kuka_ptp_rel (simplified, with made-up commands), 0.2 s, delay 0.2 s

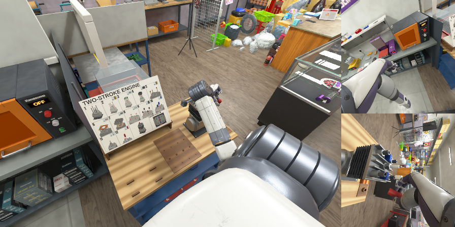R joints 3 23 28 106 -28 -90 -1, 360 -635 286, -48 -47 -74, 69 -72 1, 14, tips 15 33 124, 24 62 125, 6 62 125, -10 43 56, -22 42 51. L joints -11 65 51 118 83 -95 15, 395 467 514, 0 -17 -98, -100 -1 0, 96, tips 15 12 123, 21 -106 124, 4 -106 125, -13 -107 122, -28 -104 102. Torso joints 913. Base. Head -44 47. Camera 107 -55 824, 49 -48 -73, -70 -72 0

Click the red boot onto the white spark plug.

R: PTP_REL {A1 4.86, A2 1.66, A3 -6.80, A4 -6.10, A5 -4.99, A6 0.17, A7 -1.99}
R: GRIP(0.5)
R: SET_thumb({thumb_x -0.5, thumb_y -1.0, thumb_z 0.0})
